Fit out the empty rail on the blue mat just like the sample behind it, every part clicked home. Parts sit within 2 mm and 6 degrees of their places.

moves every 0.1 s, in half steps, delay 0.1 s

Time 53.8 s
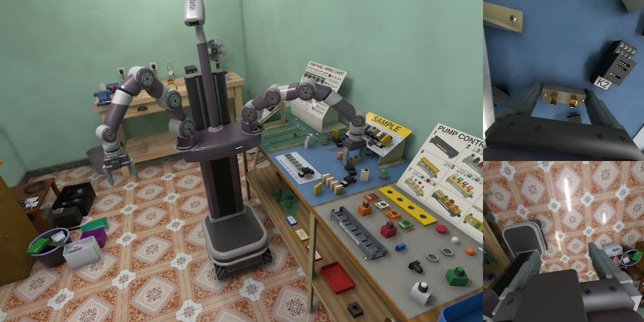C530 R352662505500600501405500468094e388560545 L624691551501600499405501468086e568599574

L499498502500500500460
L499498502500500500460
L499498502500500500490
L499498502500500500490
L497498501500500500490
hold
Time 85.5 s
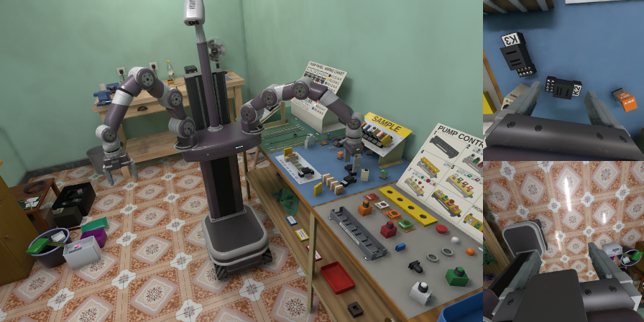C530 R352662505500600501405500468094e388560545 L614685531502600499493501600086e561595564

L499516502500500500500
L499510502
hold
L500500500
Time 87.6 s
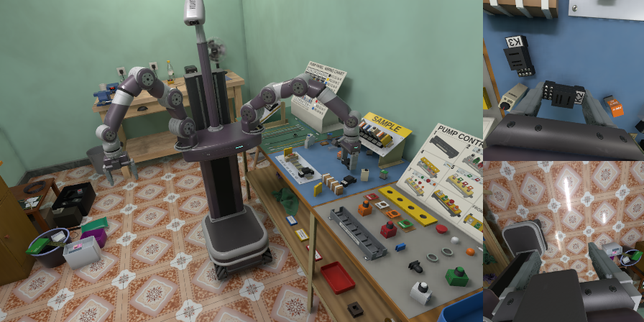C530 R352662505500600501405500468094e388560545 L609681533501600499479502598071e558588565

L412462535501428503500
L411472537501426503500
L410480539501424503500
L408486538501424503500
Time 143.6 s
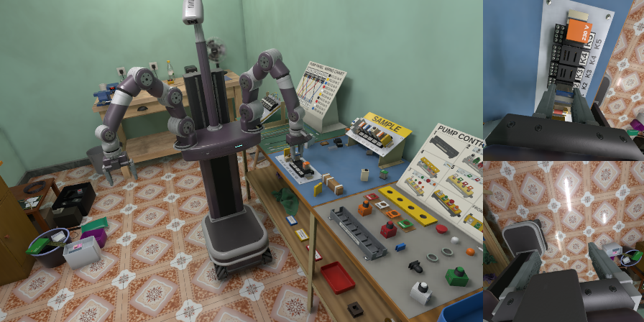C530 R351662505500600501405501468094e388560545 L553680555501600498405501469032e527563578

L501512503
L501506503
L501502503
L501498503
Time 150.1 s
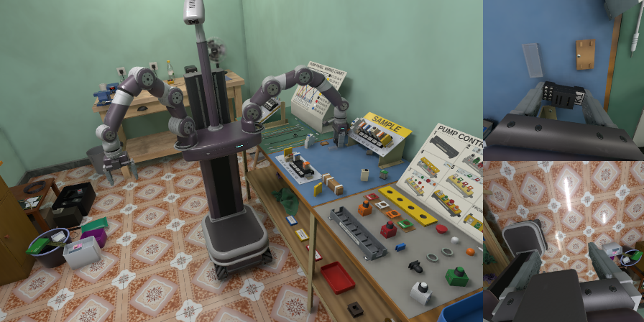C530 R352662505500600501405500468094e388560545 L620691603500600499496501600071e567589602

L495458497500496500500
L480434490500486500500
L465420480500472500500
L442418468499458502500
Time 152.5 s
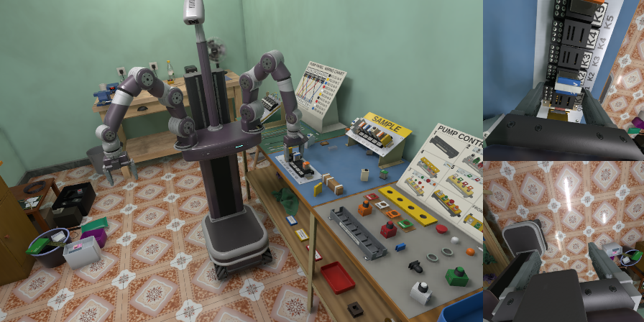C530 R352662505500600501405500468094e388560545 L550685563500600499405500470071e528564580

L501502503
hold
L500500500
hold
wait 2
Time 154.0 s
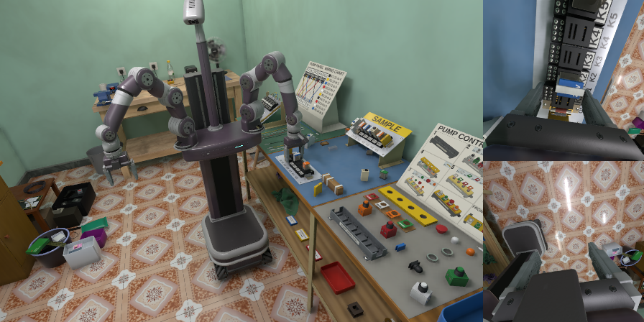C530 R352662505500600501405500468094e388560545 L551687563500600499405500470071e530566579

L499512502
L501512503
L501514503
L502514501
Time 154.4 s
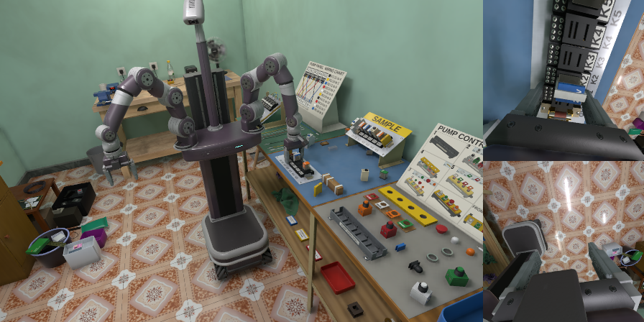C530 R352662505500600501405500468094e388560545 L551690563500600499405500470071e532568578

L502518501
L502518501
hold
hold
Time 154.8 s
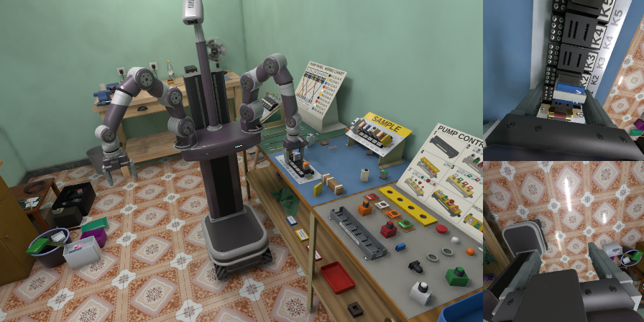C530 R351662505500600501405501468094e388560545 L550690563501600499405501470071e532568577

L501512503
L501504503
L502500501
L502496501
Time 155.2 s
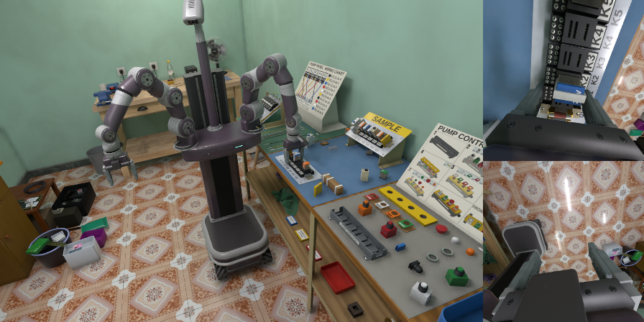C530 R352662505500600501405500468094e388560545 L550690563501600499405501470071e532568578

hold
hold
L502496501501500503511
hold
hold
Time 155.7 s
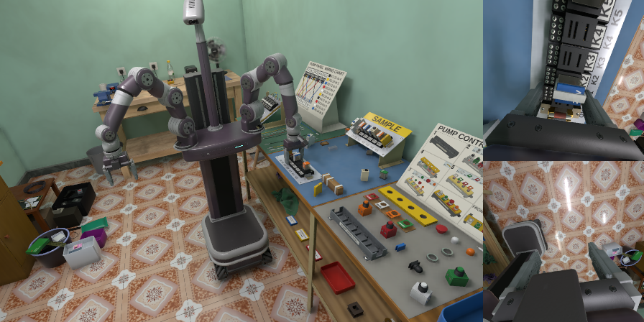C530 R352662505500600501405500468094e388560545 L551690563501600499405501470080e531568578

hold
L499490502
L499474502
L503456504
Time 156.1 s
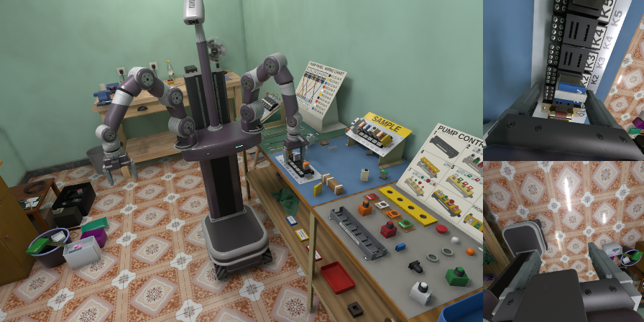C530 R352662505500600501405500468094e388560545 L551689563500600499405500470082e531567578

L509442505
L525436513500502500500
L548436525
L572446535500502500481
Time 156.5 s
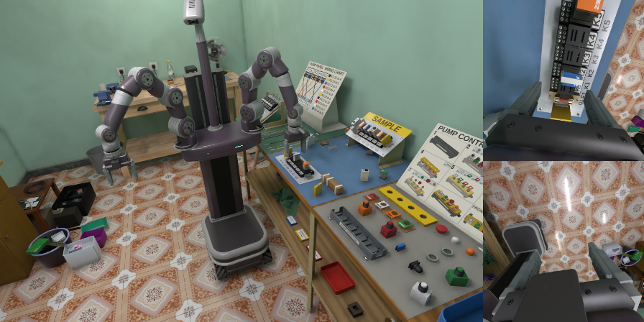C530 R352662505500600501405500468094e388560545 L553677564500600499404500470082e525560584

L589460546500504500500
L598478551
L604494552503504499500
L607508551503504499500
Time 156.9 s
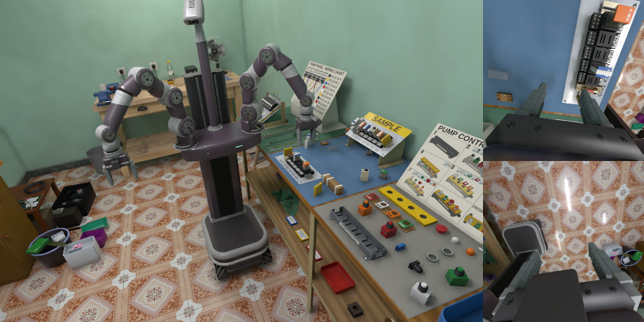C530 R352662505500600501405500468094e388560545 L570668573500600498404499473063e528559590

L605516550501504498500
L602524546
L600530543502502496500
L587534536
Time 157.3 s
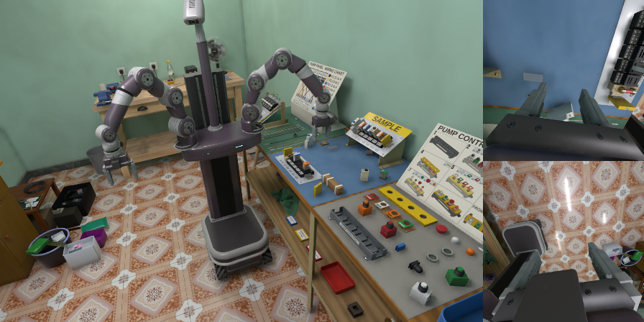C530 R352662505500600501405500468094e388560545 L592671583500600498403499475063e544566593

L568538529
L546534519
L526528511
L511520506
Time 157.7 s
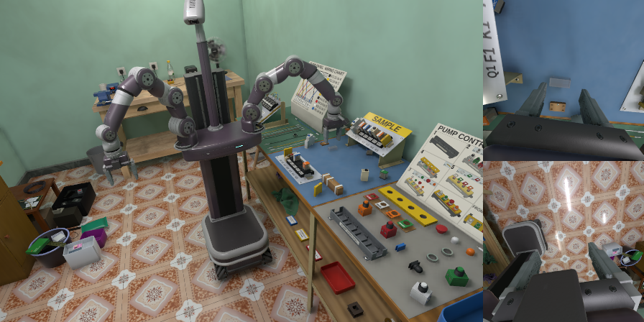C530 R352662505500600501405500468094e388560545 L607679589500600499403500476063e556576595

L504512502
L502504501
hold
hold
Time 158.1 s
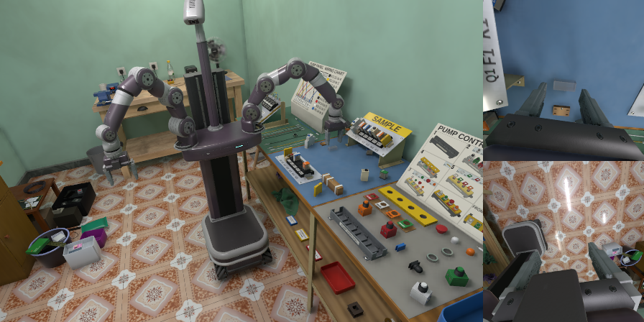C530 R352662505500600501405500468094e388560545 L609682589501600499403501476063e558578595

hold
L497514501500494500500
L496528500500488500500
L496534500
L497530501
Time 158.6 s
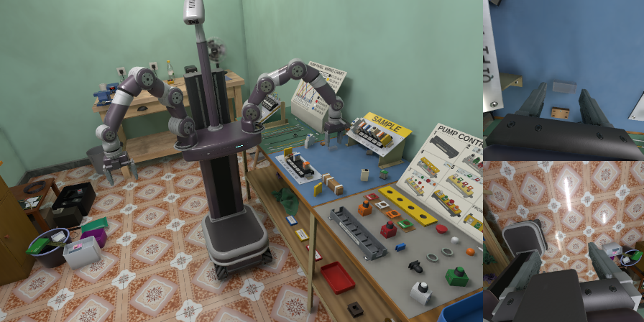C530 R352662505500600501405500468094e388560545 L609686589501600499404500471063e560580595

L497522501
L498516499
L500510500
L500504500
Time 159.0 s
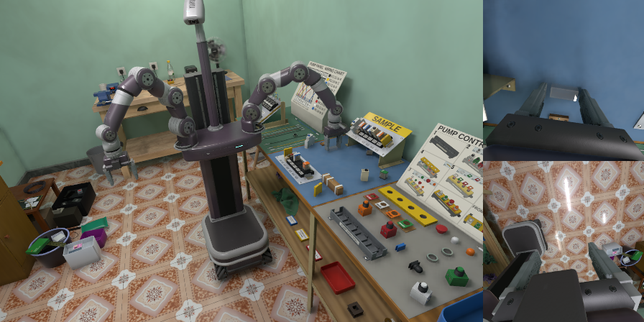C530 R352662505500600501405500468094e388560545 L608691589501600499404500471063e562583594

hold
L499500502500498500460
L499498502500498500460
L500498500500500500460
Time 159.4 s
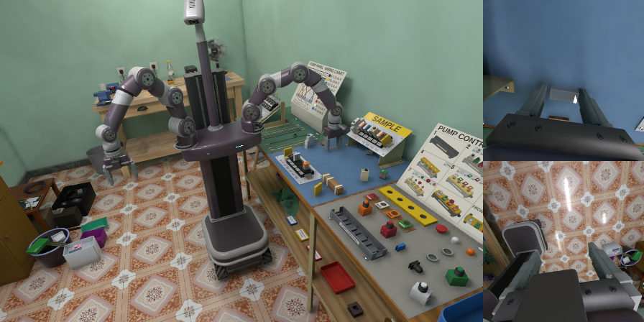C530 R352662505500600501405500468094e388560545 L609691589501600499405500470048e562583594

L498498499500500500490
L497500501500500500490
L499500502500500500490
hold
L500498500
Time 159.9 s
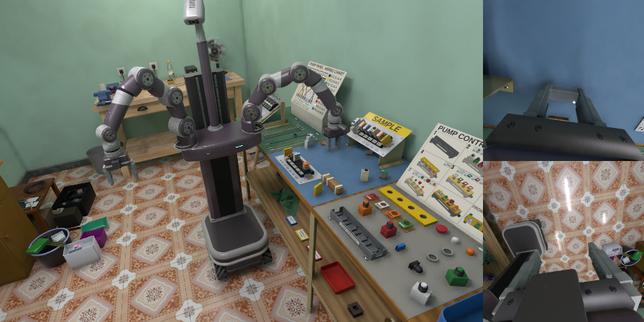C530 R352662505500600501405500468094e388560545 L609691589501600499405500470048e562583594

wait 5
L497498501
hold
hold
hold
L494480499
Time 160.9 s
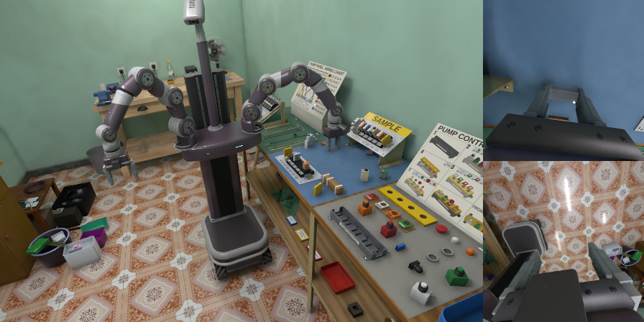C530 R352662505500600501405500468094e388560545 L608691589501600499405500470048e562583594

L484462496
L459450488
L434446479500500500500
L411446472
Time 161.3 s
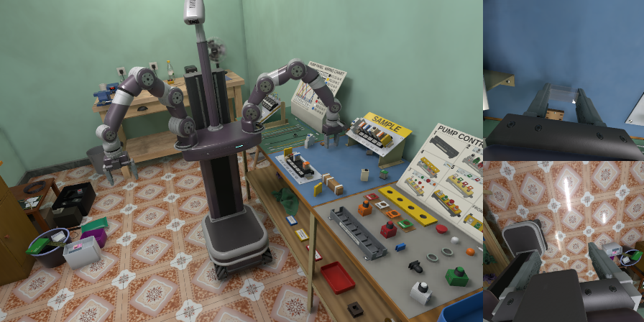C530 R352662505500600501405500468094e388560545 L604685588501600499405501470048e557577594

L395450468
L387454466
L388460464
L390462465
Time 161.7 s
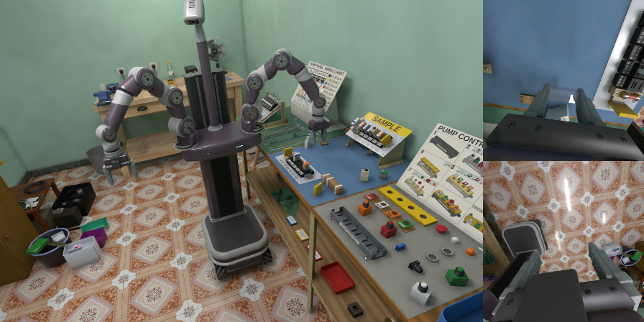C530 R352662505500600501405500468094e388560545 L583674581502600500405502470048e539564592

L395464468
L413472473
L429482477
L439508479
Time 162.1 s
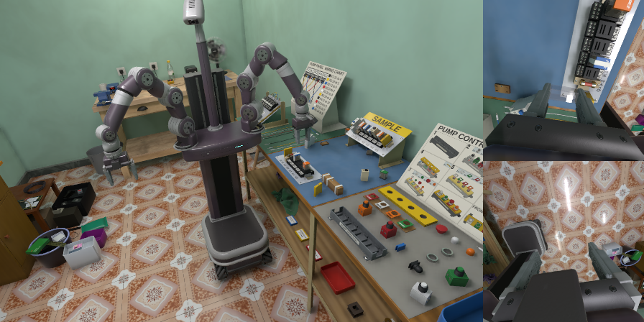C530 R352662505500600501405500468094e388560545 L562667574502600500405502470048e521556592

L444532482
L457546487
L472546492
L486538497
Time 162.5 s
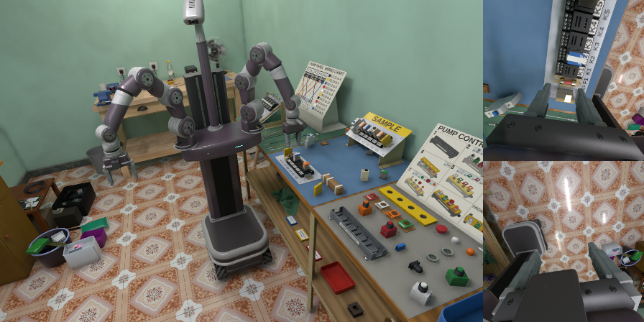C530 R352662505500600501405500468094e388560545 L550672570501600500405501470048e518557590

L496526500
L500516500
L500508500
hold
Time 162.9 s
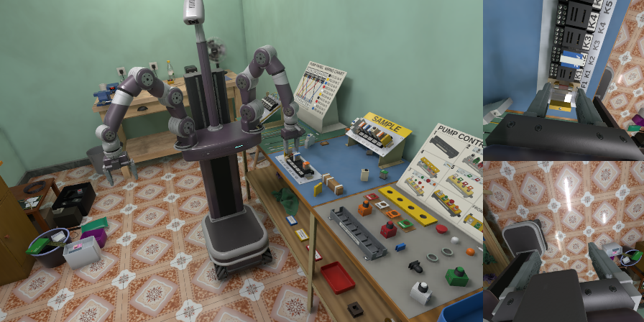C530 R352662505500600501405500468094e388560545 L548679570501600499405500470048e522560587

L499502502
hold
L502500501
hold
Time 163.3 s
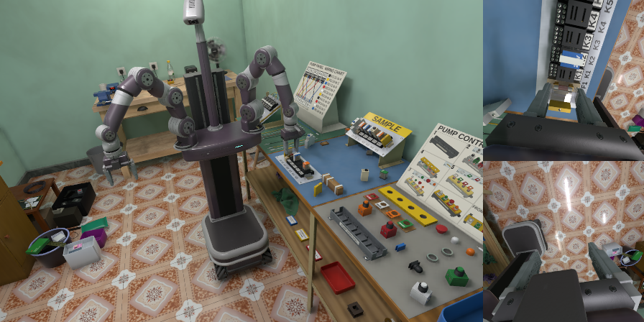C530 R352662505500600501405500468094e388560545 L548679570501600499405500470048e522560587

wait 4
L502500501
hold
hold
L502502501
L500506500
L500510500
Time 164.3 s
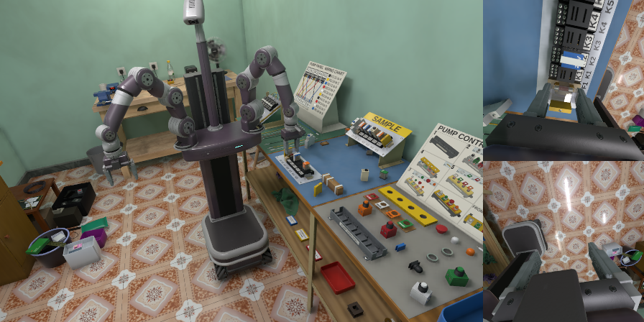C530 R352662505500600501405500468094e388560545 L548680570501600499405500470048e523560587

L501512503
L501512503
L500512500
L500510500
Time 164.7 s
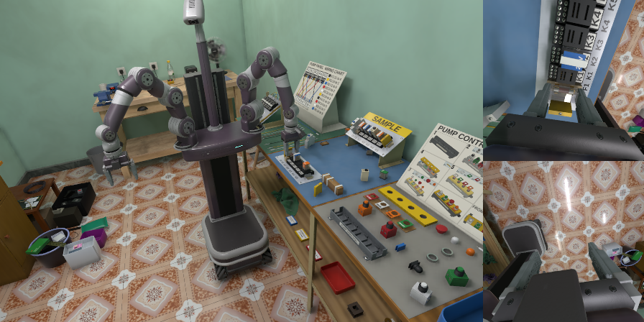C530 R352662505500600501405500468094e388560545 L548682570501600499405500470048e525562585

L499512502
L499518502
L499522502
L499528502
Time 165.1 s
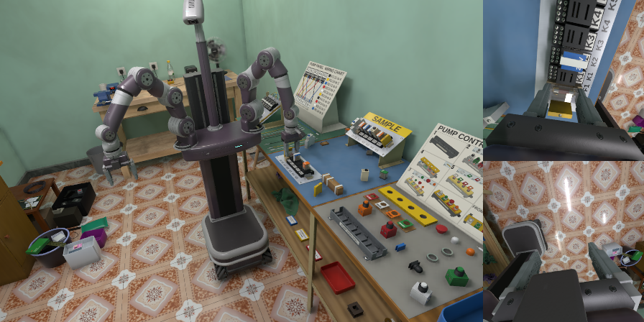C530 R351662505500600501405500468094e388560545 L548683570500600499405500470049e526562585

L499530502
L500518500500500500460
R502498501 L502500501500500500490
L502500501499500502490
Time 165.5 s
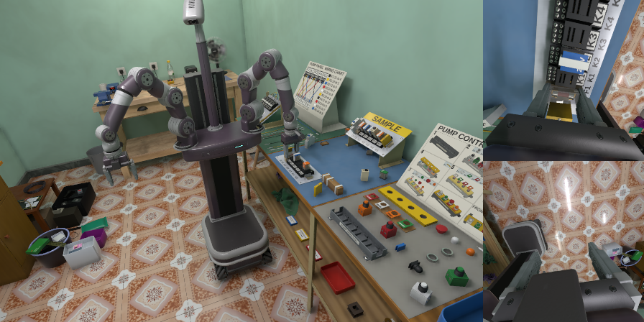C530 R352662505500600501405500468094e388560545 L548685570501600499405501470049e527563584

L500500500500500500490
L500500500500500500500
hold
hold
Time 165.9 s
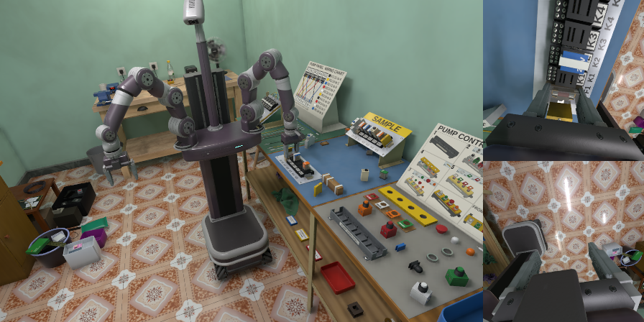C530 R352662505500600501405500468094e388560545 L548685570501600499405500470049e527563584

L500502500
hold
L500500500
L500498500
L500496500
hold
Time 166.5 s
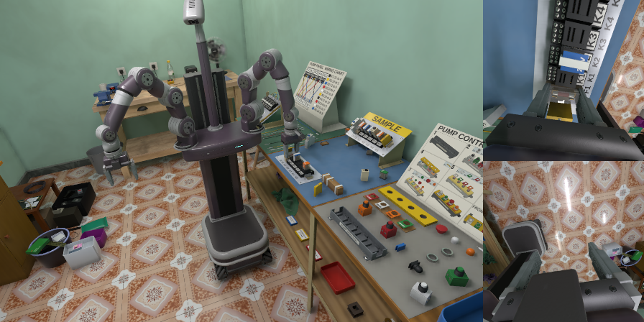C530 R352662505500600501405500468094e388560545 L548685570500600499405500470049e527563584

hold
L502500501
L502498501
L502488501
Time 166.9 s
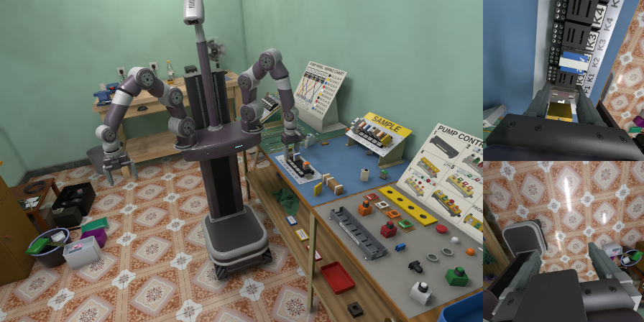C530 R352662505500600501405500468094e388560545 L548685570500600499405500470049e527563584

L502480501
L502478501
L499480502
L500486500
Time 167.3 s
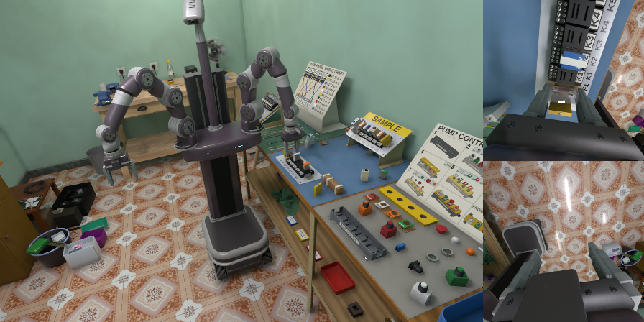C530 R352662505500600501405500468094e388560545 L548681570501600499405500470049e524561586

L502492501
L502496501
hold
hold
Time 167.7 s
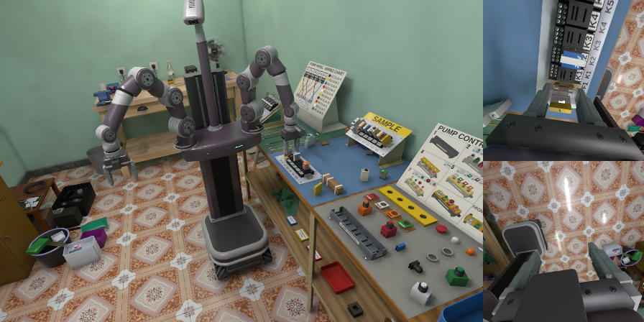C530 R352662505500600501405500468094e388560545 L548679570500600499405500470049e523560587

L500502500
L500506500
L500510500
L499510502
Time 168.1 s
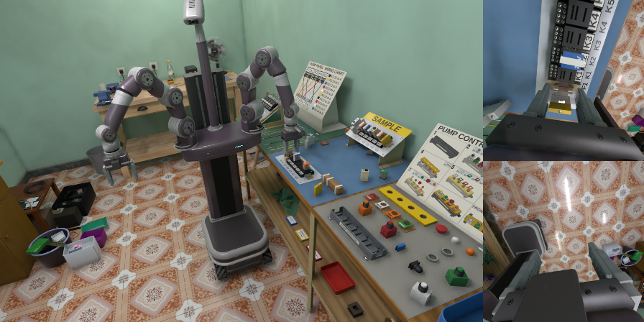C530 R352662505500600501405500468094e388560545 L548680570500600499405500470049e523560586

L499510502
L501512503
L502512501
L500512500
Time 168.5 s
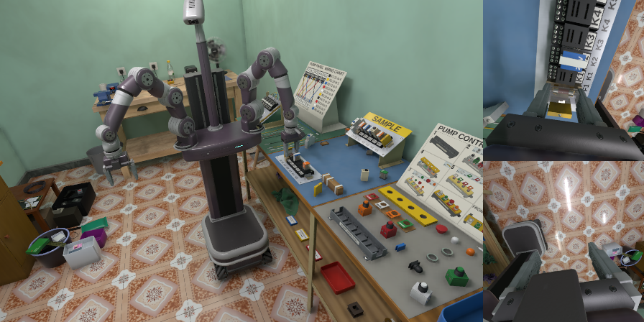C530 R352662505500600501405500468094e388560545 L548683570500600499405500470049e525562585

L500512500
L500512500
L500512500
L500512500
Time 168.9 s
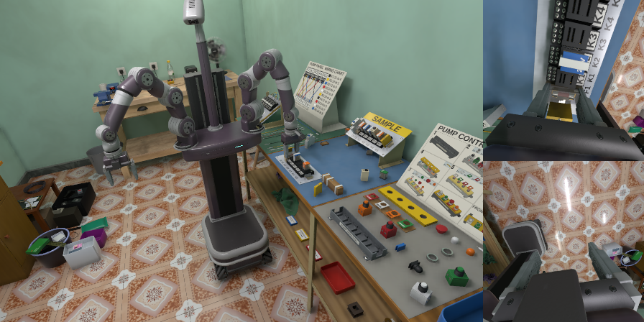C530 R352662505500600501405500468094e388560545 L548685570501600499405500470049e527563584

L500514500
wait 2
L500510500
L500504500
L500500500
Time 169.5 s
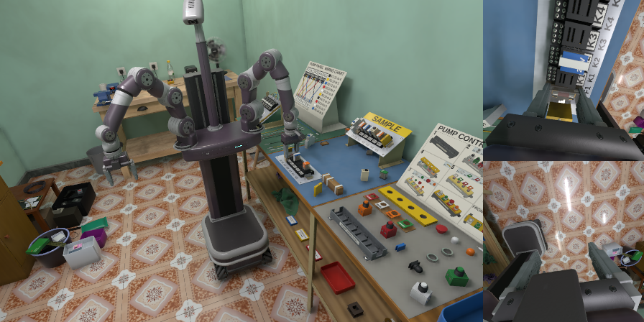C530 R352662505500600501405500468094e388560545 L548685570501600499405500470049e527564584

L500498500
hold
L500498500
hold
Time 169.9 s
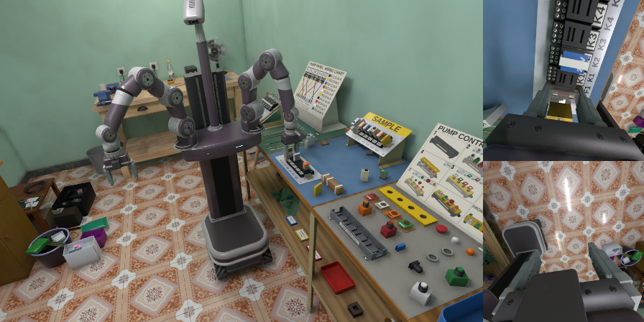C530 R352662505500600501405500468094e388560545 L548685570500600499405500470049e527563584

hold
L500498500500500500510
hold
hold
hold
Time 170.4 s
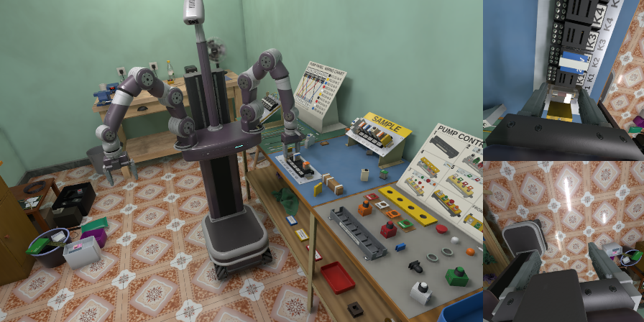C530 R352662505500600501405500468094e388560545 L548685570500600499405500470059e527563584

L500490500
L500472500
L504450505500498500500
R499500502e500502500 L511434513500496500500e461464532
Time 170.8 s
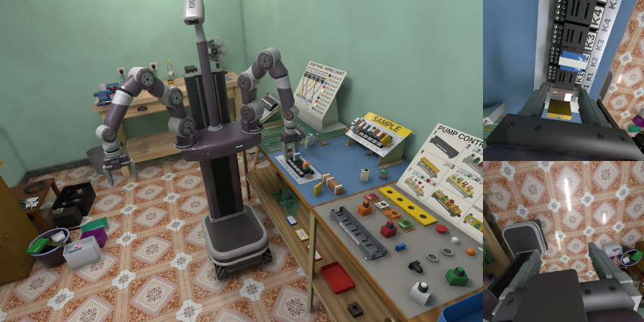C530 R352662505500600501405500468094e388560545 L548681570501600499405500470059e522560587

L526432529500488500500
L547438553502478501500
Re500502500 L565452574502472501535e502482530
L577466587502466501500
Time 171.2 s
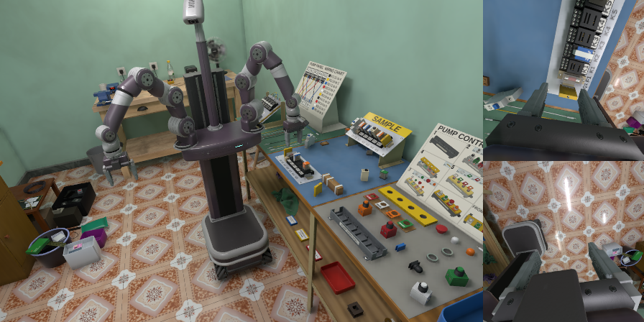C530 R352662505500600501405500468094e388561545 L553668576501600498408500461059e517555594

L581482592502464501500
L582496594502462501500
L576508589503466499500
L562522575504472497500
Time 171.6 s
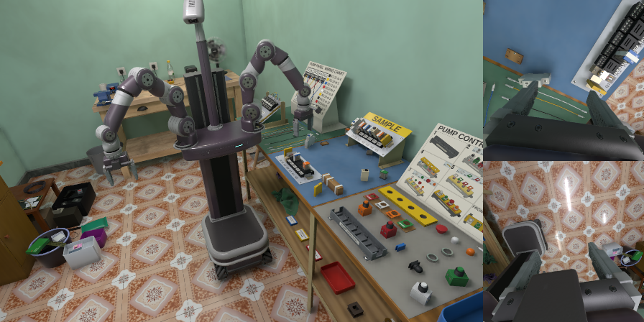C530 R352662505500600501405500468094e388561545 L570664595500600498421498439094e525555599

L544528554504478497500
L526530532503486499500
L512524515
L503514506
